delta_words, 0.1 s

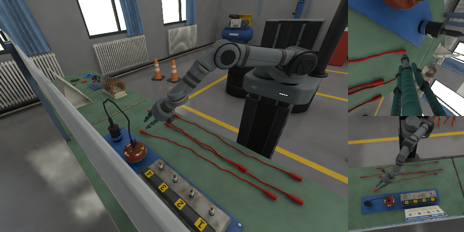R -178 531 701, -59 73 35, -77 -37 -52, 32. Base. Camera 619, -4 57 82, 100 7 0

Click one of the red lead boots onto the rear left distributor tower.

R left 13 down 25 away 7 tipaway 4 ccw 3 tipleft 1 B500500500
